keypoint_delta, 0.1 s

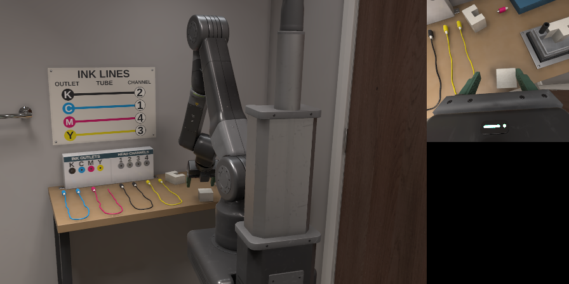R -39 505 1503, -13 77 63, 98 0 19, 79. Base. Camera 569, 0 23 97, 100 -2 0

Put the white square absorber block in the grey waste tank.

R516509499508511489509509484 B500500500
